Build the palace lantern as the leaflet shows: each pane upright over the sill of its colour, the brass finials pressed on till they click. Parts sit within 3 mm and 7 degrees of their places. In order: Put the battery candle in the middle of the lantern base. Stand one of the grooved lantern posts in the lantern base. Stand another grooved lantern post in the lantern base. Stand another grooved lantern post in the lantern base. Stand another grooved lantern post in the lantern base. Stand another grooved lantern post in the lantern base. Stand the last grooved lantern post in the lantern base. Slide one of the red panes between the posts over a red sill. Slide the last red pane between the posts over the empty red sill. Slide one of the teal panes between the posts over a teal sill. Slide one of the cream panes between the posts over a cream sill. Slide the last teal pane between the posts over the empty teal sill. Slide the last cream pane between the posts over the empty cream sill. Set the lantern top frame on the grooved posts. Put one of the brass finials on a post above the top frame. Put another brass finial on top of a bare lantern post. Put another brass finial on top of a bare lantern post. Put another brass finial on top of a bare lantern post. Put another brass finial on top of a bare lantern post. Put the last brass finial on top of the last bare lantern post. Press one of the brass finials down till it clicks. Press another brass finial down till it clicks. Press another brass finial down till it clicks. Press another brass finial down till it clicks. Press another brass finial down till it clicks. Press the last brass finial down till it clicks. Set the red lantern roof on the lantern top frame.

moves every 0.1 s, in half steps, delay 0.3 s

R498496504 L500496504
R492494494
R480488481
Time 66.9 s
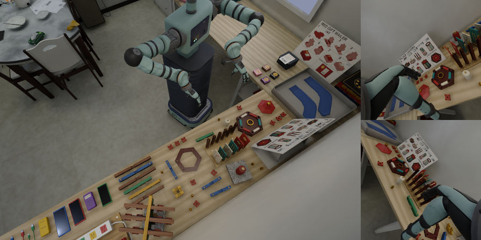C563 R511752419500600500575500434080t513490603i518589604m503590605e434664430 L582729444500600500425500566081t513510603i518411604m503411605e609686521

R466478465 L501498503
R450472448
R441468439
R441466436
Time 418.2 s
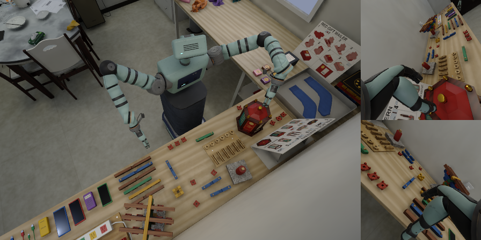C563 R431773359500600500550500414080t513490603i518589604m503590605e394683430 L616732404499600499534502594060t512497605i518424605m504425605e621701497

hold
hold
hold
hold
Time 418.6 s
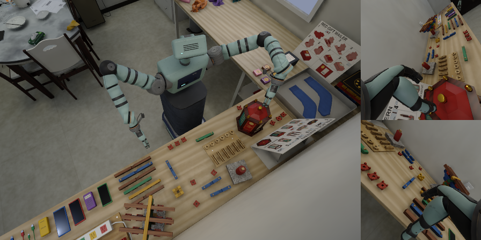C563 R430773359500600500550500414080t513490603i518589604m503590605e394683430 L616732404499600499534502594060t512497605i518424605m504425605e621701497

done
